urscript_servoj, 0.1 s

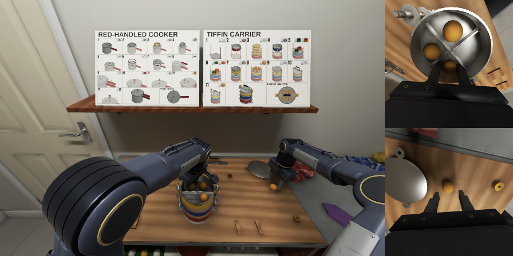R joints 34 34 24 76 -35 71 -108, 513 -412 69, 0 0 -100, -97 -26 0, 47. L joints -58 39 -32 89 -8 65 78, 450 6 134, 12 12 -98, -69 72 0, 38. Torso joints 436. Base. Head 0 31. Camera 63 -2 653, 86 0 -51, 0 -100 0
servoj([0.5935, 0.5882, 0.4263, 1.3240, -0.6088, 1.2410, -1.8814]) # right
rq_move(146) # right
servoj([-1.0206, 0.6769, -0.5560, 1.5563, -0.1447, 1.1299, 1.3603]) # left
rq_move(168) # left
set_torso([0.436])
set_base([0.000, 0.000, 0.0000])
set_head([0.0006, 0.5374])

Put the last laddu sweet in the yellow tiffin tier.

servoj([0.5948, 0.5927, 0.4260, 1.3230, -0.6104, 1.2382, -1.8860]) # right
servoj([-1.0234, 0.6705, -0.5569, 1.5462, -0.1461, 1.1465, 1.3590]) # left
set_base([0.000, 0.000, 0.0001])
set_head([-0.0023, 0.5399])
